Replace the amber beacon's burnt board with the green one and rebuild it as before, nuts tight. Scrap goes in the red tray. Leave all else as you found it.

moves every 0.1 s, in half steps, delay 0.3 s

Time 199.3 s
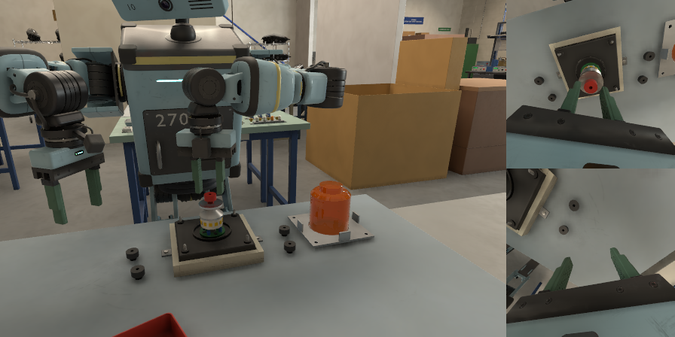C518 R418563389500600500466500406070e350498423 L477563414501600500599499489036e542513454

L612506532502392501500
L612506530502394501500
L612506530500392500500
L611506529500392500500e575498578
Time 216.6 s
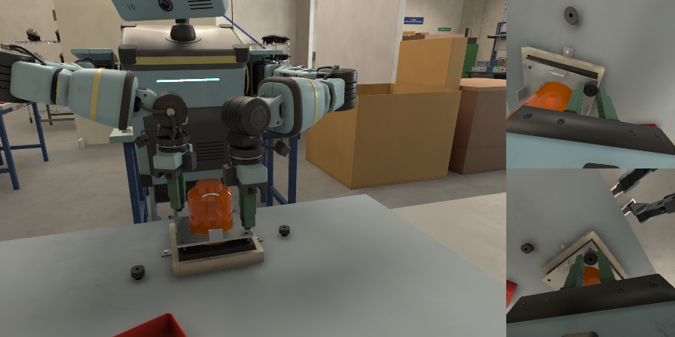C518 R456577425500600500516500599024e382503413 L497577403500600500531500405025e550516458

R501508498 L500520500
hold
hold
R501508496 L501520498
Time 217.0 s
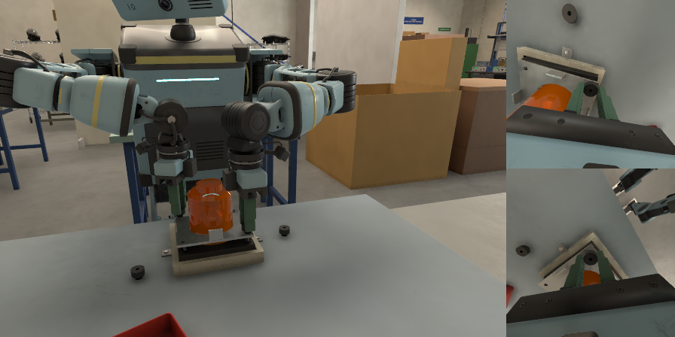C518 R456580425500600499516501599024e383505413 L497579403500600499531499405025e550517458

L501520496
R503508497 L503520497
R503508497500498500500 L504520499502500501500
R503508499
R502508501 L504520501
L501520503
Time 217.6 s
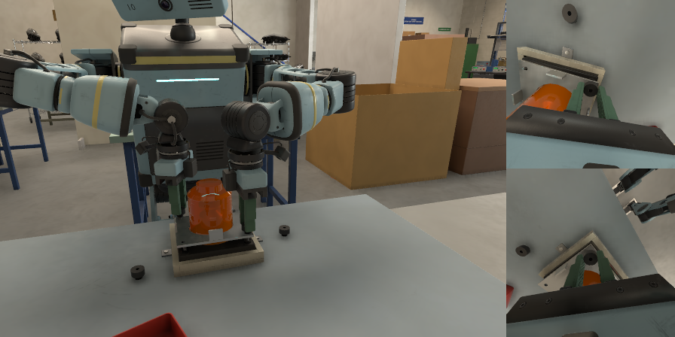C518 R456580425500600500516501599024e383505413 L497579403500600499531499405025e550517458

R499508502
R497508501 L499520504
L497520501
R496508499
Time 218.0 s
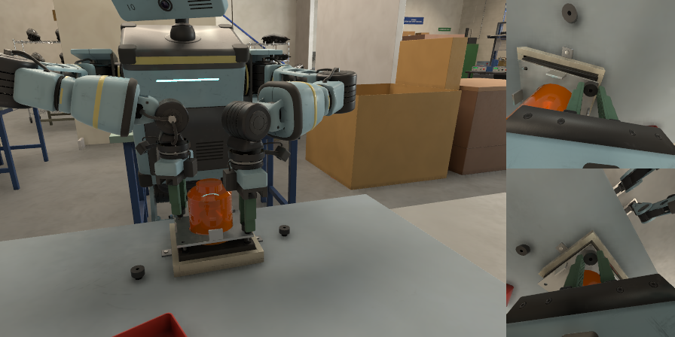C518 R456580425500600499515501599024e383505413 L497579403500600499531499405025e550517459

L496520501
R497508497 L496520499
L499520497
R497508495
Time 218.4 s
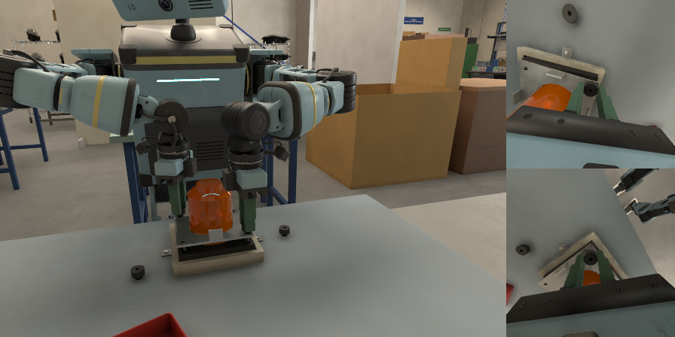C518 R456580425500600499515501599024e382505413 L497579403500600499531499405025e550517458

R499508496 L499520496
L501520496
R501508496
L501520498
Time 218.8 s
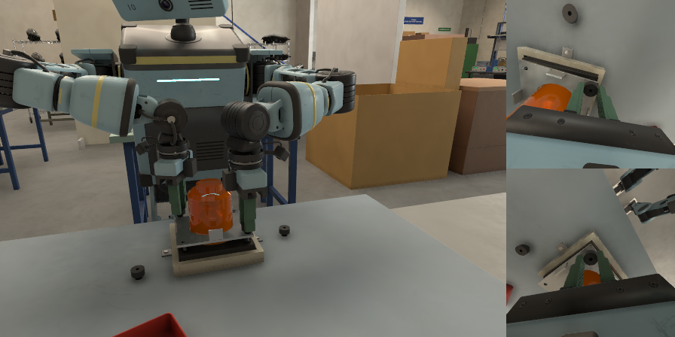C518 R456580425500600499515501599024e382505413 L497579403500600500531499405025e549517458

R499508497 L500520500
hold
hold
hold
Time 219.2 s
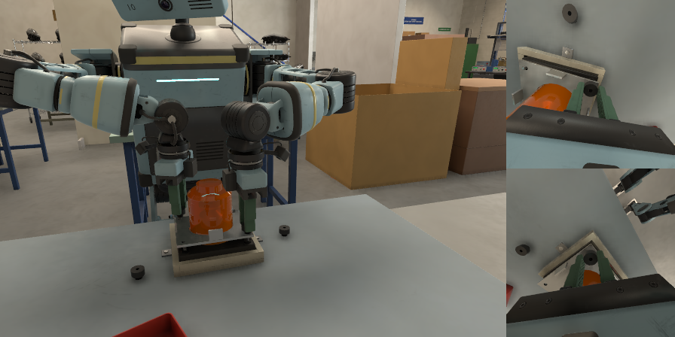C518 R456580425500600499515501599024e383505413 L497579403500600499531499405025e549517458

R499490497e502486501 L500502500
R501472498 L500484500
R503458499 L500466500502498501500
R502458501 L500456500
R502476501 L499476502
